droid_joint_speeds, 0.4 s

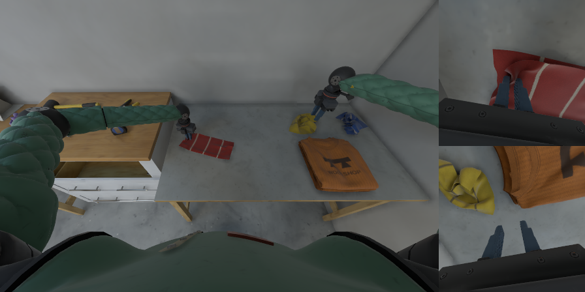R joints 74 70 -83 101 -97 83 -59, 737 -517 1021, 0 1 -100, -100 0 0, 32. L joints 72 42 -100 95 75 -68 40, 762 198 814, -1 -3 -100, -29 -96 3, 11. Torso joints 801. Base. Head 0 53. Camera 137 -3 1552, 60 0 -80, 0 -100 0

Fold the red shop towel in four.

[0.00, 0.00, 0.00, 0.00, 0.00, 0.00, 0.00, 0.71, 0.00, 0.00, 0.00, 0.01, 0.00, 0.00, 0.01, 0.94, 0.000, 0.000, 0.000, 0.000, 0.00, 0.00]
